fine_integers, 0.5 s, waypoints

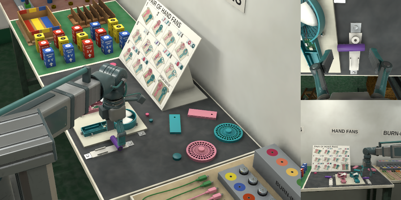R 367 -454 46, 1 0 -100, -100 -5 -1, 76. Camera -844 -40 1084, 75 -33 -58, -41 -91 -1
36721,-45381,4578,-22762,21565,-43,7618

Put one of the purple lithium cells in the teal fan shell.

36719,-45385,2736,-22909,21539,-17,7616
